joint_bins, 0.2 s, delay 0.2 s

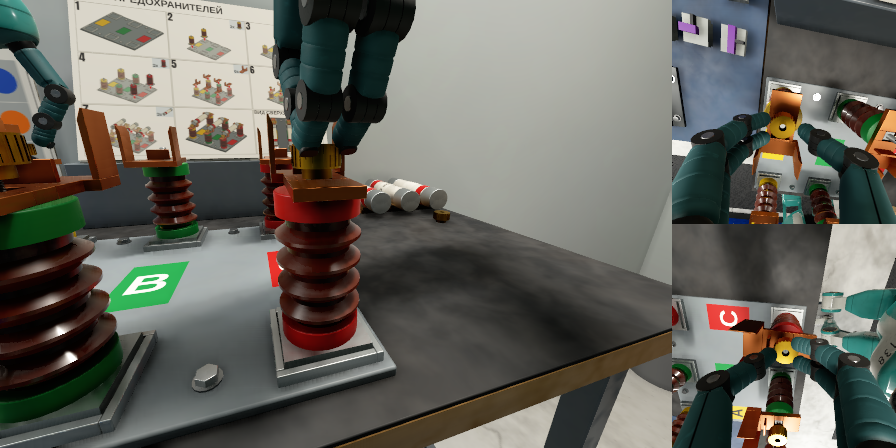R joints 126 66 -70 135 -68 89 101, 326 -106 152, 2 -1 -100, -100 4 -2, 15, tips 0 -16 145, 12 16 145, -12 17 146. L joints 124 48 -82 64 -76 95 -50, 621 136 153, -1 -1 -100, -6 -100 1, 29, tips 0 23 146, 12 -22 146, -12 -23 147. Torso joints 392. Base. Camera 180 -43 142, 85 -44 -29, -46 -89 0

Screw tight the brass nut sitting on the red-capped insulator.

122 126 139 126 129 136 63 42 128 126 128 128 132 128 128 130 128 128 128 128 128 128 128 128 58 128 128 128 128 128 128 128 128 128 128 128 128 128
